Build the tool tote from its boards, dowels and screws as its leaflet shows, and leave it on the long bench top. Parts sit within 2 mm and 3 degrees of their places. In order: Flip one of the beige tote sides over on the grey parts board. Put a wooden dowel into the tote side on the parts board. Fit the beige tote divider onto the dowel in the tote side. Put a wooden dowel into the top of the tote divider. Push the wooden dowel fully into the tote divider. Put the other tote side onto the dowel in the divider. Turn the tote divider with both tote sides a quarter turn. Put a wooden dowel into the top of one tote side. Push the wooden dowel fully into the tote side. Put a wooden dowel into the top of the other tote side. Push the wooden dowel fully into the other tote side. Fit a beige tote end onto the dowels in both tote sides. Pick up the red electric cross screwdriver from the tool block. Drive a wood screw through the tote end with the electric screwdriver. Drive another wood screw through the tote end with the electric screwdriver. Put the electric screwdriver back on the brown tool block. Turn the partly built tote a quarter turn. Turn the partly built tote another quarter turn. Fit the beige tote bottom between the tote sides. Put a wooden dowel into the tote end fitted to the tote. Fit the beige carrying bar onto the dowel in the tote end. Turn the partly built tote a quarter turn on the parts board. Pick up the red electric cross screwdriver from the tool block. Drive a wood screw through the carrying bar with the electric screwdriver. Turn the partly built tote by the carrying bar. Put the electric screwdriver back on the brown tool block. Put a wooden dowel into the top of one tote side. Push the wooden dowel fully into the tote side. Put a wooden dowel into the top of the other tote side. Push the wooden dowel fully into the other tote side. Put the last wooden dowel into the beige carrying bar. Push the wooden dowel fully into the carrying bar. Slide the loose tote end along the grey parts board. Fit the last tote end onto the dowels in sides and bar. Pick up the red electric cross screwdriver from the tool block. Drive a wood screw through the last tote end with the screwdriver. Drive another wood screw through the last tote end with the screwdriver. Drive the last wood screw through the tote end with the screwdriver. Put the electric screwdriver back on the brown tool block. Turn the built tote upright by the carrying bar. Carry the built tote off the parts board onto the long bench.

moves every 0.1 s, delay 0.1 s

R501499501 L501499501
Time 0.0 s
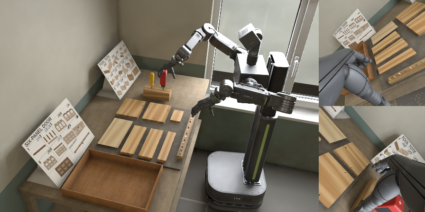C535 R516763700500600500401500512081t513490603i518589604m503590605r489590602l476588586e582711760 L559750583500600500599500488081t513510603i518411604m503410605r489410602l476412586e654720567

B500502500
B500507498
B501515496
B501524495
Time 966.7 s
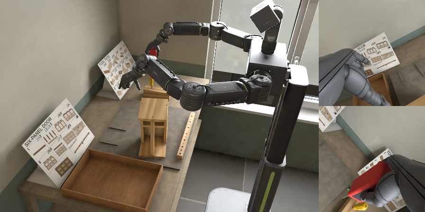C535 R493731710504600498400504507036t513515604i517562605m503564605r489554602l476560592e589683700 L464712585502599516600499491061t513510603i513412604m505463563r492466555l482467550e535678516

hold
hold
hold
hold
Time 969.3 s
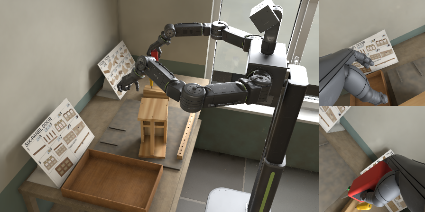C535 R496733705503600498400503504036t513515604i517562605m503564605r489554602l476560592e593684702 L466714584507598520600494495063t513497604i520423606m505420605r492466555l482467550e535678515

R540517455500491501500 L515516487511488485500t500493500i500510500m500512500
R542518452500491501500e527503515 L516517487511487484500t500494500i500510500m500511500
R542519452500491501500e524503512 L516518487511487484500i500499500m500499500
R542519452500490501500e522504510 L516518487511487484500t500499500i500501500m500502500
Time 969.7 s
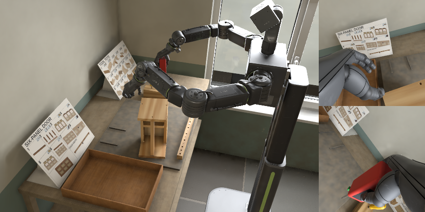C535 R508739692502600499400502495036t512515604i517562605m504564605r489555602l476560592e604685709 L470718581518593532598479506042t513488604i520433606m505433605r492466555l482467550e537682511

R542519452499490501500e519506508 L516518487512487484500i500502500
R543519451499490501500 L517518487512488484500
R543519452499490501500t505546477 L517518487512488484500t500499500i500503500m500502500
R543519451500490501500 L517518487511488484500t500498500i500501500
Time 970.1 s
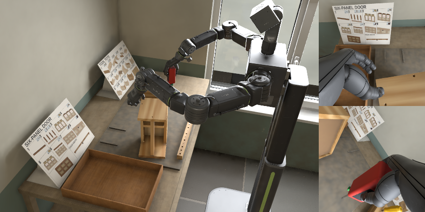C535 R523746674500600499402500483036t512515604i517562605m504564605r489555602l476560592e611687712 L476725577530581550589457517039t513487604i520435606m505435605r492466555l482467550e539686506

R542519452500490501500 L517518487511487484500i500501500m500501500
R542519452500491501500 L517519487511487484500t500499500
R541519453500491501500 L517518488512487484500
R540520454500491501500 L517518488512487484500
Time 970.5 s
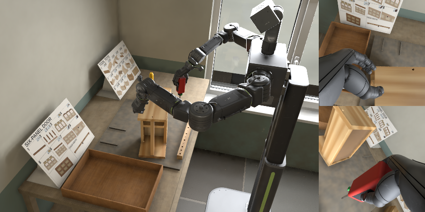C535 R537753658498600500404498472036t511515604i517562605m504565605r489555602l476560592e615691713 L482731573535567565575438523036t513485604i520436606m505436605r492466555l482467550e543690500

R538520457500491501500e495514496 L518519488512487484500
R531521465499493500500e495516495 L518519488511487484500
R524522474499495500500t507546477e495515495 L518519487511488484500
R515524485 L518518488511488484500
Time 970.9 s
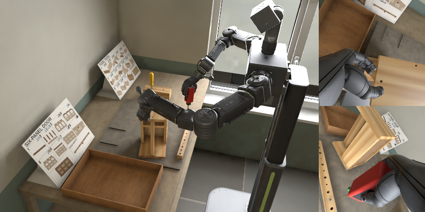C535 R548761644497600500407497463036t511515604i517562605m504565605r489555602l476560592e614697712 L488738569535550579558422524036t513485604i520436606m505436605r492466555l482467550e547694495

R508523493500498500500 L518519489512488484500
R503518498 L518519489512487484500
R502512499 L519519489512487484500
R501506500 L519519488511487484500
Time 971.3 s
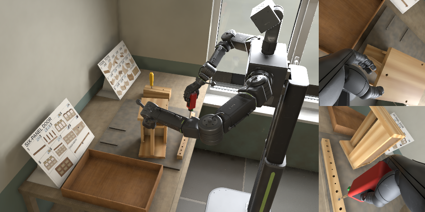C535 R551769641497600499408497461036t512515604i517562605m504565605r489555602l476560592e614702711 L493744566530532590538410519036t513485604i520436606m505436605r492466555l482467550e552698489

L519518488511487484500
L519518489511488484500
L519518490511488484500
L518517494511489485500
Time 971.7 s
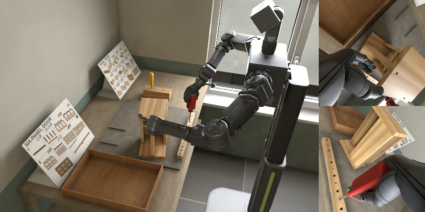C535 R551770641497600499408497461036t512515604i517562605m504565605r489555602l476560592e614703710 L499750562520514597517402511036t513485604i520436606m505436605r492466555l482467550e558701485

L516515499509489487500e508506495
L513511508507492491500e503504499
L510508515505495494500
L507503518
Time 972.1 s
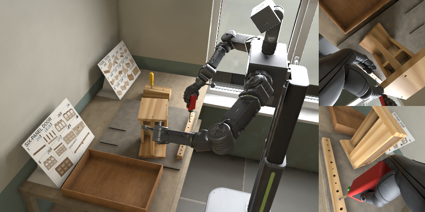C535 R551770641497600499408497461036t512515604i517562605m504565605r489555602l476560592e614703710 L503755562510502600502400502036t513485604i520436606m505436605r492466555l482467550e561703482

L505501516501499498500
L503499511
hold
hold
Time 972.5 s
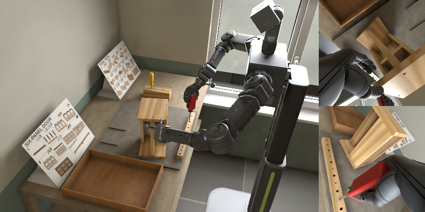C535 R551770641497600499408497461036t512515604i517562605m504565605r489555602l476560592e613703710 L505755567508500600500400500036t513485604i520436606m505436605r492466555l482467550e560704483

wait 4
R501499501
hold
R502499501
hold
hold
hold
L501499502
Rt507546477m500478490 L502499506
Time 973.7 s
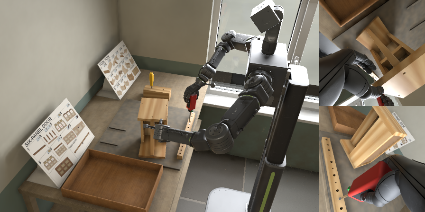C535 R551770641497600499408497461036t512515604i517562605m504565605r489555602l476560592e614703710 L505755568508500600500400500036t513485604i520436606m505436605r492466555l482467550e560704484

L502499511
L503499516
L503499518
L503500519500500501500
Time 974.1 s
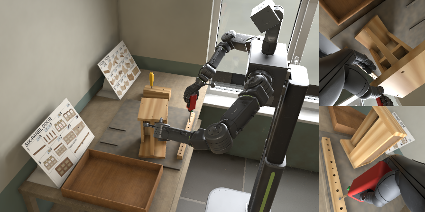C535 R551770641497600499408497461036t513515604i517562605m504564605r489555602l476560592e614703710 L505755570508500600500400500036t513485604i520436606m505436605r492466555l482467550e559705485

L503500515
L503500511
L503499506
hold
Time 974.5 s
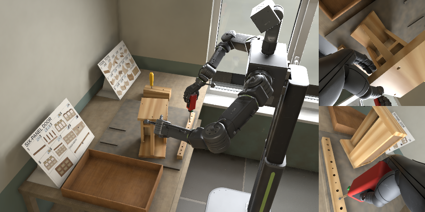C535 R551770641497600499408497461036t513515604i517562605m504564605r489555602l476560592e614703710 L505755576508500600501400500036t513485604i520436606m505436605r492466555l482467550e558706487

hold
hold
Lt500495500i500506500m500505500
hold
Li500506500m500505500
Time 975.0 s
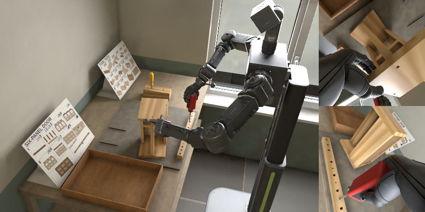C535 R551770641497600499408497461036t513515604i517562605m504564605r489555602l476560592e614703710 L506755577508500600500400500031t513483605i520439606m505439605r492466555l482467550e557706487

Lt500496500i500506500m500505500
Lt500496500i500506500m500505500
Lt500496500i500507500m500505500
Lt500496500i500507500m500506500
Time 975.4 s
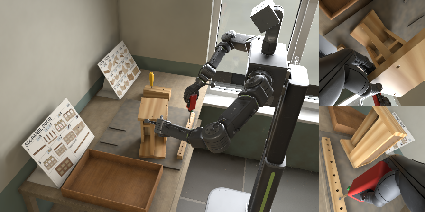C535 R551770641497600499408497461036t513515604i517562605m504564605r489555602l476560592e614703710 L506755577508500600500400500020t513478605i520447606m505445605r492466555l482467550e557706487

Lt500496500m500506500
Lt500495500i500501499m500506500
Lt500499499i500505498m500502499
Lt502479492i498515495m499511494r500500499l500500499
Lt505461478i495524489m498520488r500500497l500500498
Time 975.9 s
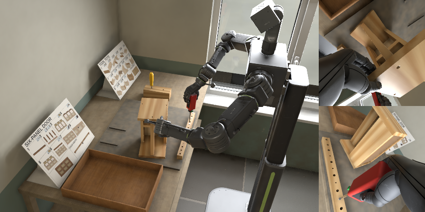C535 R551770641497600499408497461036t513515604i517562605m504564605r489555602l476560592e614703710 L506755577508500600500400500013t513475605i520449606m506449606r492466555l482467550e557706487

Lt508453465i493530483m498526483l501500498
Lm498525483l501500498
Lt508454465i492530482m497526483r500500498l501499498
Li493531482r500500498
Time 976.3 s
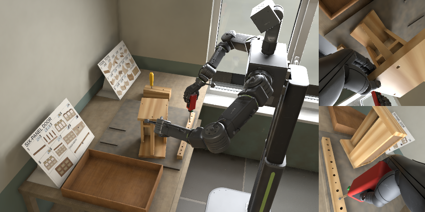C535 R551770641497600499408497461036t513515604i517562605m504564605r489555602l476560592e614703710 L506755577508500600500400500009t513472604i520451606m505451605r492466552l483467547e557706487

Lr500500498l500500498
hold
Lr500500498l500500498
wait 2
Lr500499498l500499499
hold
R501499500
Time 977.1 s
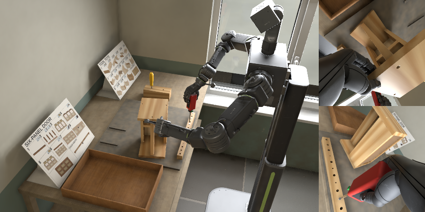C535 R551770641497600499408497461036t513515604i517562605m504564605r489555602l476560592e614703710 L505755577508500600500400500009t513472604i520451606m506451605r492466549l482467544e557706487

R501501500
R501503500500500499500m500478490r502506502
R501504500 Lr499499499l500499499
R501504500
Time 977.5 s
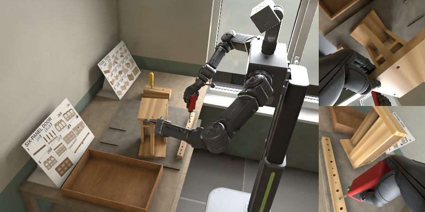C535 R551771641497600499408497461036t513515604i517562605m504564605r489554602l476560592e614703710 L505755577508500600500400500009t513472604i520451606m506451605r492465547l482466543e557706487

R502504500
R502504500
R502504500
hold
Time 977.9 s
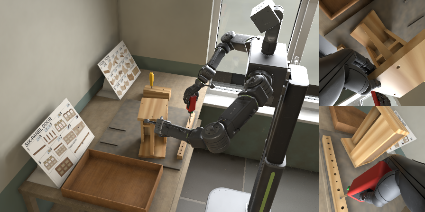C535 R551772641498600499408498461036t514515604i517562605m503564605r489554602l476560592e613704710 L506755577508500600500400500009t513472604i520451606m506451605r491465547l482465542e557706487

R502503500
hold
hold
Rt504546477m500479491
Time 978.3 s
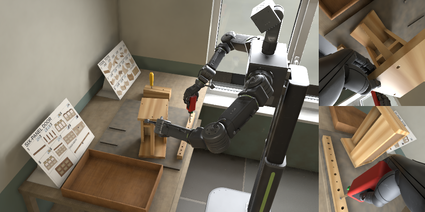C535 R551773641498600499408498460036t514515604i517562605m503564605r489554602l476560592e613704710 L506755577508500600500400500009t513472604i520451606m506451605r491465547l482465542e557706487

hold
hold
hold
hold
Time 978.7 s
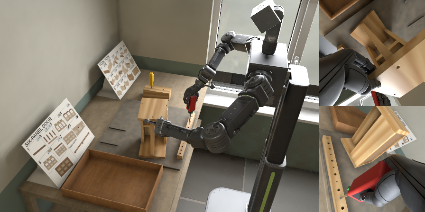C535 R551773641498600499408498461036t513515604i517562605m502564605r489554602l476560592e613704710 L506755577508500600500400500009t513472604i520451606m506451605r491465547l482465542e557706487

hold
hold
hold
hold
